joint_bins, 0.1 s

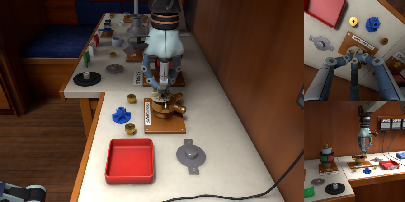R joints 5 32 71 1 67 -85, 574 -51 117, 0 0 -100, 18 98 0, 10, tips 0 -12 147, 12 7 146, -11 7 146. Torso joints 210. Camera 436 -530 410, 19 80 -56, 98 -22 2

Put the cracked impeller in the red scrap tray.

136 122 140 130 123 120 0 128 128 128 128 128 128 128 128 128 128
